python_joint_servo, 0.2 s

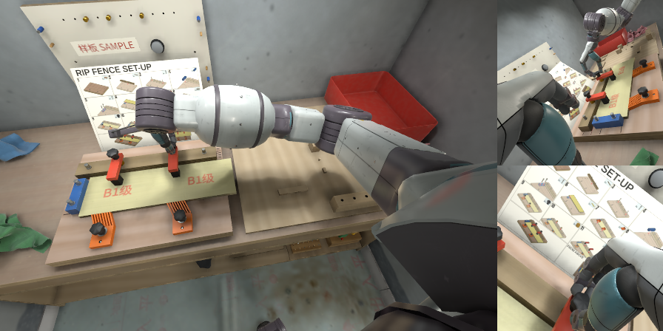R joints 70 31 -66 113 26 -95 75, 674 -22 130, 0 2 -100, 99 -16 0, 21, tips 19 38 152, 34 78 153, 8 81 155. L joints 84 77 -74 79 144 -74 -87, 636 512 241, 9 -34 -94, -22 91 -35, 119, tips 21 14 152, 30 -130 154, 6 -130 154. Torso joints 528. Base. Head -27 54. Camera 144 -33 654, 53 -27 -81, -46 -89 0
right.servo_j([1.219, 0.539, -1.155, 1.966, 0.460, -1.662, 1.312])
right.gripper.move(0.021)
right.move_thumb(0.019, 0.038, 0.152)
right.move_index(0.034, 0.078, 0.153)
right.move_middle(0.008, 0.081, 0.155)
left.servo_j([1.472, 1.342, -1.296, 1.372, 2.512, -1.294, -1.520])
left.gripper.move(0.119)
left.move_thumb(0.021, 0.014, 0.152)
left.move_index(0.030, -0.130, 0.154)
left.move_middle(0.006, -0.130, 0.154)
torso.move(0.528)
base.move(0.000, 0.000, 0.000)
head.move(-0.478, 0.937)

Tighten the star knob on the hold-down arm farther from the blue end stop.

right.servo_j([1.229, 0.542, -1.165, 1.968, 0.470, -1.648, 1.304])
right.gripper.move(0.006)
right.move_thumb(0.030, 0.065, 0.143)
right.move_index(0.032, 0.066, 0.150)
right.move_middle(0.008, 0.065, 0.148)
left.servo_j([1.473, 1.342, -1.295, 1.368, 2.513, -1.296, -1.522])
head.move(-0.477, 0.937)
